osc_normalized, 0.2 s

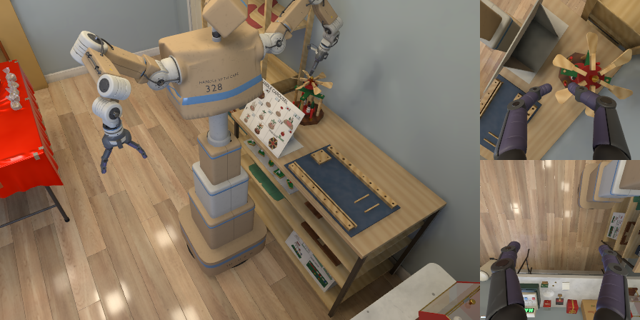R 287 -520 525, 0 0 -100, 0 100 0, 126, tips 0 -74 146, 0 74 147. L -46 621 374, -18 -19 -96, -64 77 -3, 25, tips 0 21 146, 0 -21 146. Base. Camera 1216 -607 1417, -59 36 -72, 51 86 2

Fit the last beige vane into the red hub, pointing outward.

done
